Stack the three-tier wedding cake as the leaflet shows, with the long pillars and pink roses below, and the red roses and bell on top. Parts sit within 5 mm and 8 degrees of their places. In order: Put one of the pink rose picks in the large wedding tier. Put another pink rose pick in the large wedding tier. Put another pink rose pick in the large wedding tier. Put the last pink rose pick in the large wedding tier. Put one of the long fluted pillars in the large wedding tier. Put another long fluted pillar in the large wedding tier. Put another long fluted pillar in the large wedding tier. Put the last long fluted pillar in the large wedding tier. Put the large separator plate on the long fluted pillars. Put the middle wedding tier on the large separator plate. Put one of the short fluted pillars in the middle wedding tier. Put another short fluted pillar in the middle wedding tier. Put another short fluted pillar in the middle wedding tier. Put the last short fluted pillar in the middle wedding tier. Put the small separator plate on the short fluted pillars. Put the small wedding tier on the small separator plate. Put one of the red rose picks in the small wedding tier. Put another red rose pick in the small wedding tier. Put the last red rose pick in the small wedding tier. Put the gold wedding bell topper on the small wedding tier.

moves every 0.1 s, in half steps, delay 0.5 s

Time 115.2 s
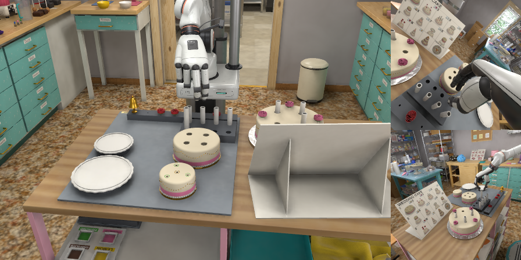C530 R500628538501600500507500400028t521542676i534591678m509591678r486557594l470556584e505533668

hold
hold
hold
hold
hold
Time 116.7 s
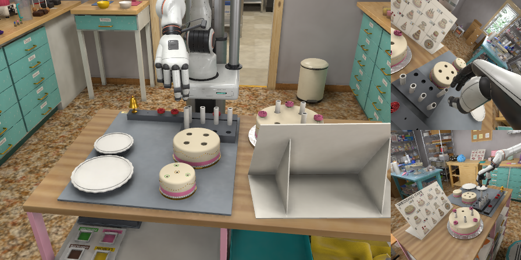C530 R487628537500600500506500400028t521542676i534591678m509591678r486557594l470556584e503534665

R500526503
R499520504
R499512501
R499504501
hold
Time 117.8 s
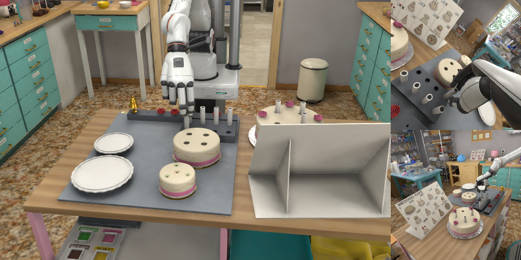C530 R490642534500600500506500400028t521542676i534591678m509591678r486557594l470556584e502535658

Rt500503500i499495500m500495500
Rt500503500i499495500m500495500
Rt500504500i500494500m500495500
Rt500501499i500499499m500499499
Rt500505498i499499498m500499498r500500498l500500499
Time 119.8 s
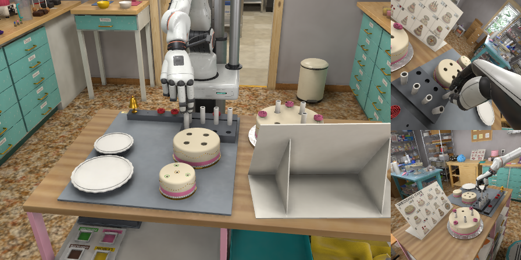C530 R490640534500600500506500400007t522550676i534578678m509578678r486558583l470558575e502534660

R587454488500502500500
R594468486
R597476486
R597480486500500500500
R597486486500502500500
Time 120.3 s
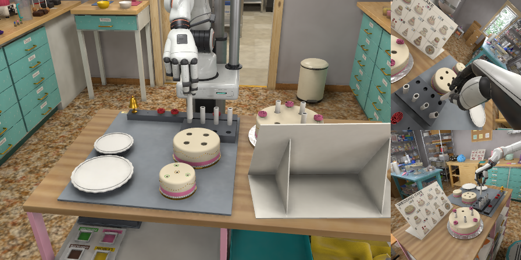C530 R496621533500600500506500400007t522550676i534578678m509578678r486560580l469560573e504534665

R599490487
R599498487
R600506486500500497500
R597516486500502497500
R594520486
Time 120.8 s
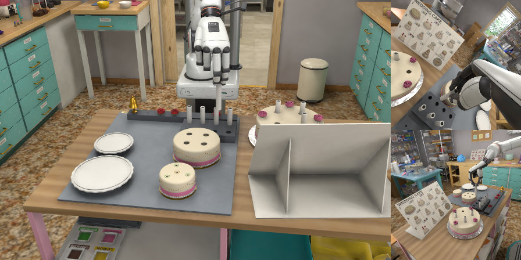C530 R521612529499600500504500400007t522550676i534578678m509578678r486560580l469560572e507534664

R586526489
R576528491499500499500
R555522493
R532512497
R514504499
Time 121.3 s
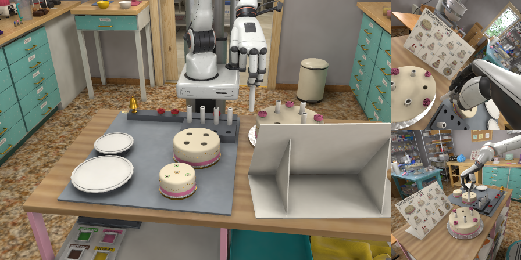C530 R549613525499600501502501400007t522550676i534578678m509578678r486560580l469560572e512536655

hold
R497498503499502499500
hold
R499496501499500499500t499509497r499501499
hold
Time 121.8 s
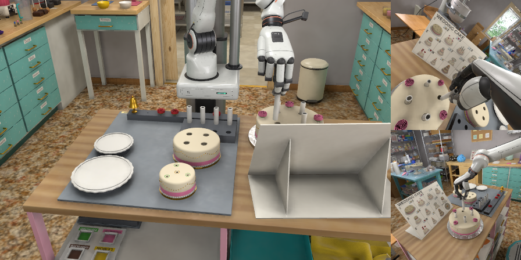C530 R567619522499600501502501400007t522550676i534578678m509578678r486560580l469560572e519539647

R497498503
hold
hold
hold
hold
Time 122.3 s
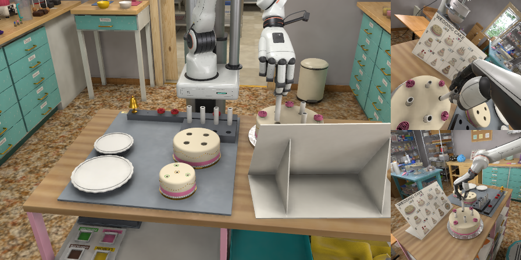C530 R568619522500600500501500400007t521550676i534578678m509578678r486560580l469560572e519539647

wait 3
R496496502
hold
R497498503
hold
hold
R501502499501500501500
R503506494500500503500
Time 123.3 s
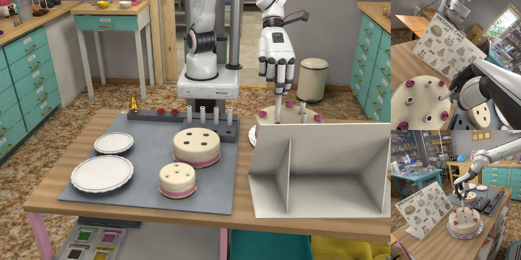C530 R568619522500600500501500400006t521551676i534578678m509579678r485561579l469560572e519538647

R503506494
hold
hold
hold
R499500504
R499502504
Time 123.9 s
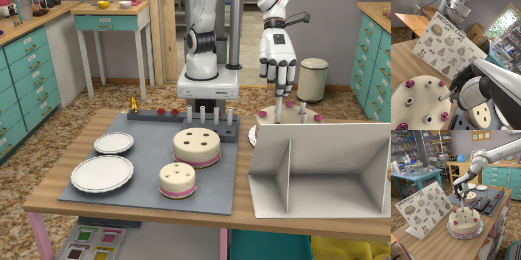C530 R568621521499600500501500400006t521551676i534578678m509579678r485561579l469560572e519539646

R497506503
R497506503
R497506503
R499506501
R499508501
R497508503
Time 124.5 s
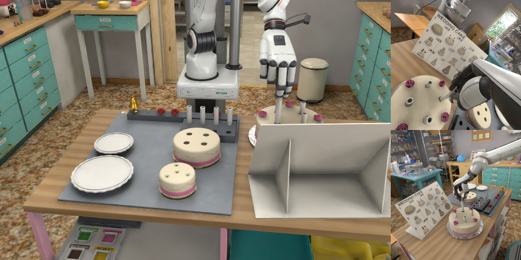C530 R568622521499600500501500400006t521551676i534578678m509579678r485561579l469560572e520539646

R497504503
hold
hold
R499514501
R499534501
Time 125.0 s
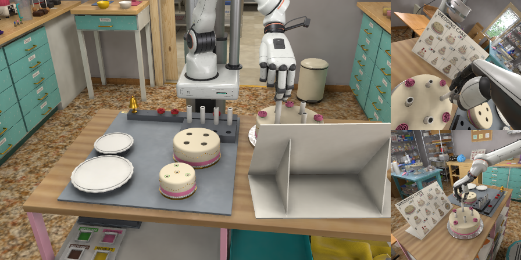C530 R568624521499600500501500400006t521551676i534578678m509579678r485561579l469560572e520539645

R497552503
R497558503
R497552503500500500500
R499538501t500506498i499497499m500496498
R499518501t500502500i500499500m500499500
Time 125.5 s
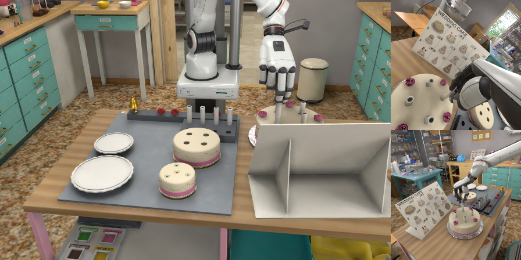C530 R568627521499600500501500400006t521551676i534578678m509579678r485561579l469560572e520539645

Rt500499500i500501500m500501500
Rt500499500i500501500
Rt500498500i500502500m500502500
Rt500498500i500503500m500503500
Rt500495500i500508500m500508500r500499502l500499502
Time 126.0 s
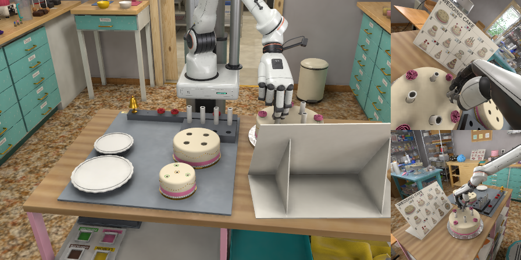C530 R568641521498600500501500400007t521550676i534578678m509579678r485561579l469560572e522541641

Rr501496504l500500504
Rt500498500r500498509l500498505
Rr500499506l501497508
Rr500500504
Rr500500503l501499503
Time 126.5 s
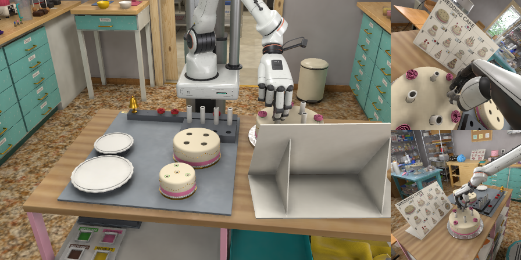C530 R568641521499600500501500400013t521547676i534581678m509582678r485561579l469560572e522541641

Rr500500503l501500502
Rr500500503l501500502
Rr500500503
Rr500500503l500499502
R499490501
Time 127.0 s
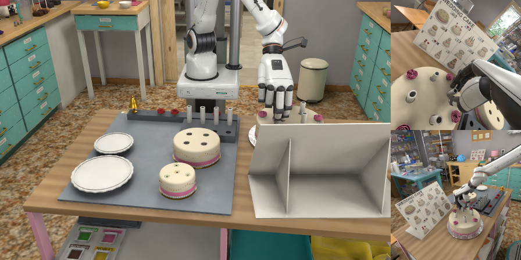C530 R568641521499600500501500400022t521544676i534588678m509588678r486557588l469556582e522541641

R499480501
R497468503l501500500
R496460502
R486460498
R470470491500502500500
R443486483500506500500
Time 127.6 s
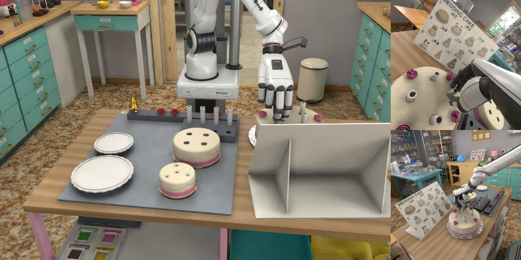C530 R568640521498600500501500400022t521544676i534588678m509588678r486557593l469555585e522541641

R420496475501508499500
R404502472501510499500
R395502467500510500500
R392502467499510501500
R392502467499510501500
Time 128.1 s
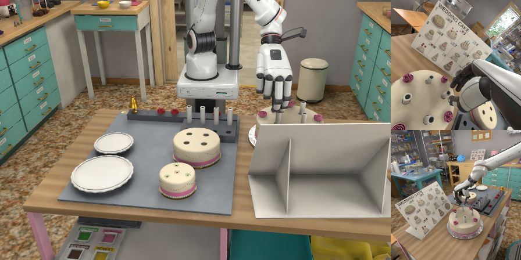C530 R565632520498600500501500400022t521544676i534588678m509588678r486557593l470555585e520540644

R394502468500512500500
R394502468500512500500
R394502468499510501500
R394506468499510501500
R397508468499510501500
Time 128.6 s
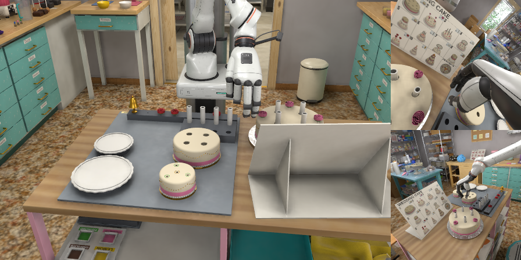C530 R540632511499600501492501400022t521544676i534588678m509588678r486557593l470555585e514540641

R394510468499512501500
R394512468499512501500
R394514468497510500500
R397518468497510500500
R395520467499510501500
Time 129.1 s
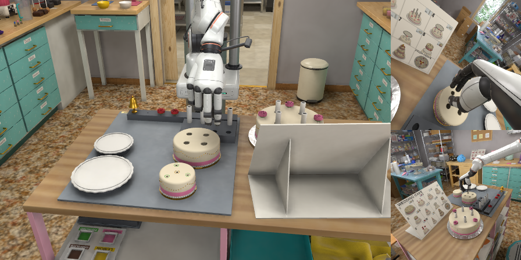C530 R511634501500600502482502402022t521544676i534588678m509588678r486557593l470555585e507543634

R398524466499510501500
R397526468499512501500
R401528469499512501500
R401530469499510501500
R399532468497510503500
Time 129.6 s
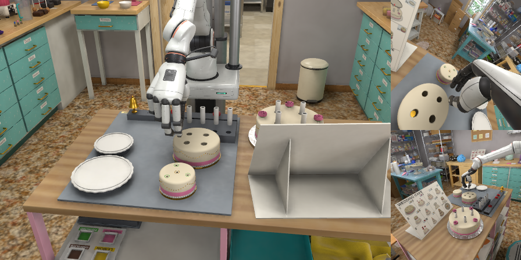C530 R482638492501600502473502404022t521544676i534588678m509588678r486557593l470555585e499549624

R401534469496510502500
R408534470497510500500
R417534473499508501500
R438526479497506503500
R460516488497504503500
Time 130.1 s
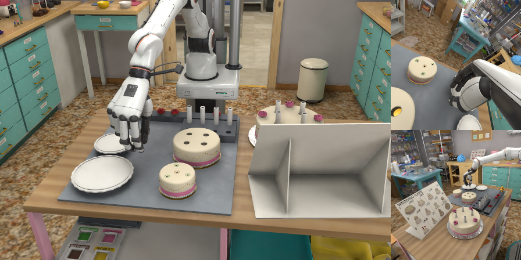C530 R454646483501600503464503407022t521544676i534588678m509588678r486557593l470555585e488562612

R483504495
R496500499499502501500
hold
hold
hold
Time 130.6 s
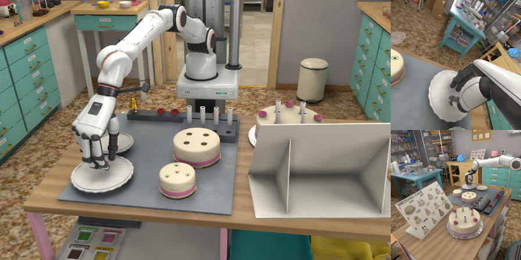C530 R430655475502600503456503410022t521544676i534588678m509588678r486557593l470555585e477581602

hold
R504498501
hold
hold
R501496501
